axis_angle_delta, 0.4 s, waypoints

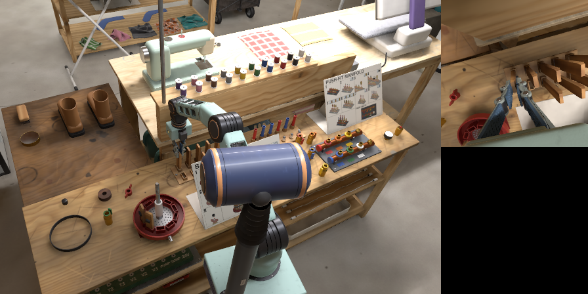R 663 98 124, 0 0 -100, 17 -99 0, 11. Base. Camera -443 394 1378, 63 -28 -72, -33 -94 8

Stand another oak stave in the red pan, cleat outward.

position: -1.2 1.2 4.5; rotation: 0.00 0.01 1.00 7.5; gripper: 0.0
base: 0.0 0.0 0.0
